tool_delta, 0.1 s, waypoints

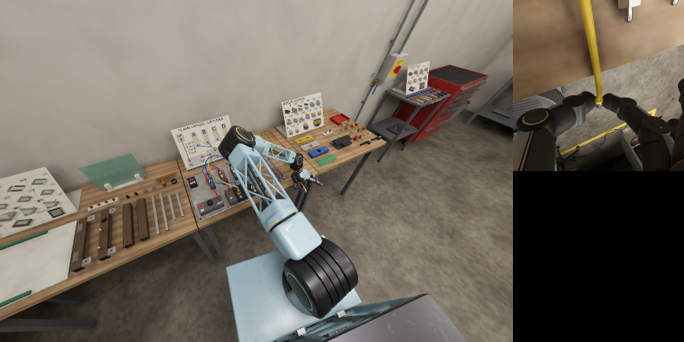R 332 988 712, 39 92 -11, 90 -36 24, 6, tips 0 -16 175, 30 107 170, 0 14 177, -30 110 169. Base. Head -17 49. Camera 1835, 0 75 66, 100 0 0

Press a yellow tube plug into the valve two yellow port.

R500501498500500500494t500521490i500497502m500465481r500494503 B500500500 E501500
